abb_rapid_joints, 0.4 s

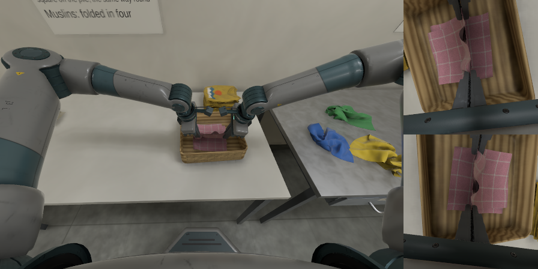R joints 110 35 -124 123 -106 51 6, 562 -116 76, 27 20 -94, 96 -7 26, 2. L joints 98 25 -107 117 74 -65 4, 567 20 77, 25 -18 -95, -97 2 -26, 2. Torso joints 652. Base. Head 0 49. Camera 134 -1 574, 66 0 -75, 0 -100 0
T_ROB_R: MoveAbsJ [110.0,34.5,-124.0,123.5,-106.4,50.6,6.3], vmax, fine, tool0;
T_ROB_R: g_MoveTo 2.4;
T_ROB_L: MoveAbsJ [98.2,25.0,-107.2,116.7,74.2,-64.6,3.6], vmax, fine, tool0;
T_ROB_L: g_MoveTo 2.2;
Set_torso [652.1];
Set_base [0.0,0.0,0.0];
Set_head [0.0,48.7];

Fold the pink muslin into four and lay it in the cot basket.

T_ROB_R: MoveAbsJ [105.2,34.6,-124.8,126.5,-116.1,51.5,13.4], vmax, fine, tool0;
T_ROB_R: g_MoveTo 5.6;
T_ROB_L: MoveAbsJ [95.2,24.6,-110.1,119.8,66.9,-63.8,9.3], vmax, fine, tool0;
T_ROB_L: g_MoveTo 0.0;
Set_base [0.0,-0.2,0.0];
Set_head [0.0,48.6];
